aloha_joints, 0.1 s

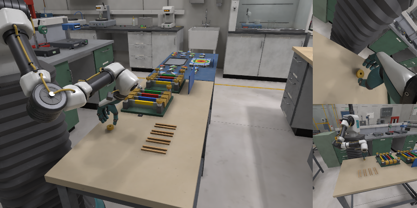R joints -11 45 115 81 -98 -89, 255 -300 897, 0 0 -100, -38 93 0, 43, tips 15 18 124, 21 76 125, 4 76 125, -12 76 122, -28 78 109. Torso joints 459. Base. Camera -176 -1062 1381, 62 66 -43, 72 -69 -1
[-0.196, 0.780, 2.015, 1.414, -1.716, -1.562, 0.44, 0.015, 0.018, 0.124, 0.021, 0.076, 0.125, 0.004, 0.076, 0.125, -0.012, 0.076, 0.122, -0.028, 0.078, 0.109, 0.459, 0.000, 0.000, 0.000]

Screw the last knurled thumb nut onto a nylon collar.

[-0.192, 0.762, 2.004, 1.400, -1.733, -1.583, 0.45, 0.015, 0.019, 0.124, 0.021, 0.076, 0.125, 0.004, 0.076, 0.125, -0.012, 0.077, 0.122, -0.027, 0.078, 0.109, 0.459, 0.000, 0.000, 0.000]
